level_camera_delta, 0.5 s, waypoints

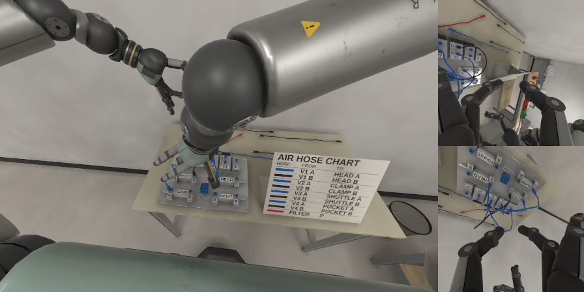R -65 340 256, -22 89 41, -87 1 -49, 24, tips 0 -21 145, 23 100 131, 0 21 147, -23 102 129. L -96 230 449, 78 61 14, 60 -79 7, 29, tips 0 24 145, 23 -103 129, 0 -22 147, -23 -101 130. Base. Head 6 49. Camera 1555, 0 76 66, 100 -1 0

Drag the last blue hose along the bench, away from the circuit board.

R504502507499500500500t500499500i500503497m500500500r500500500 L505503507499500500499t500500500i500501500m500500500r500499499 B601448499 E500499
